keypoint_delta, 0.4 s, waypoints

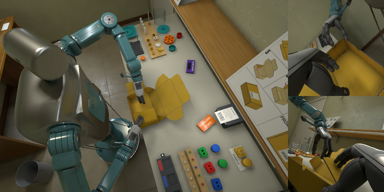R -162 903 288, 6 63 77, 61 -64 48, 64, tips 15 7 125, 21 89 125, 5 84 125. L -136 885 448, 0 100 0, -25 0 97, 53, tips 15 -14 125, 21 -80 126, 4 -84 125. Base. Camera 993, -11 88 45, 99 13 0

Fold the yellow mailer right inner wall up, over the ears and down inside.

R500500501496505496504497502t501497500i500500500m500507501 L538490559476498480463497503t500496500i500507500m500509500 B500500500
